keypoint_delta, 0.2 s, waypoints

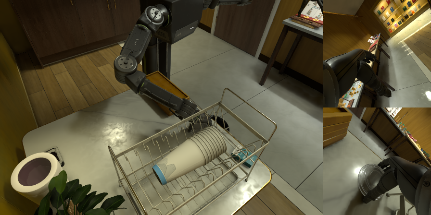R 170 750 612, 0 100 0, 86 0 51, 81, tips 12 -12 103, 18 91 103, 3 92 103, -11 87 102, -23 86 87. L 768 412 1078, 28 93 -25, -70 38 61, 81, tips 12 14 101, 18 -92 103, 3 -93 104, -10 -93 101, -24 -92 83. Base. Camera 1509, 0 71 70, 100 0 0

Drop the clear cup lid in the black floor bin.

R521473536503499501494499498t500506502i500496501m501501501r501498501l500500500 L500500500t500501500i500500500m500500500r500500500l500500500 B500500500
